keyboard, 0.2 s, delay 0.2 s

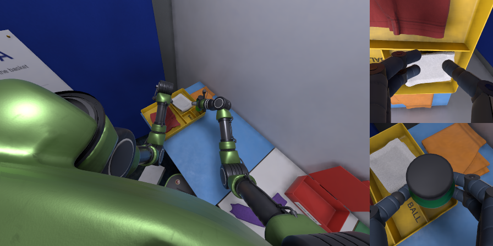R 104 673 549, -9 71 70, 99 0 13, 47, tips 0 -32 145, 12 32 146, -12 32 146. L -123 687 578, 9 98 18, -58 -10 81, 29, tips 0 24 146, 12 -22 147, -12 -22 147. Base. Camera 833, 0 87 49, 100 0 0

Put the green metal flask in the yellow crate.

R> f2 x15 L> x1
